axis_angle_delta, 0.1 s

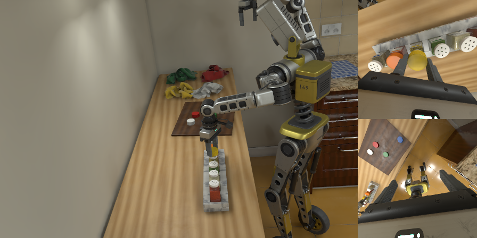R 391 -104 519, 0 0 -100, 0 -100 0, 110. L 67 616 140, -1 0 -100, -25 97 0, 46. Base. Camera -858 1551 974, 69 -57 -45, -68 -72 -13

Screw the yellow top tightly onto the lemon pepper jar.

left position: 0.1 0.0 -0.5; gripper: 3.6
base: 0.0 0.0 0.0
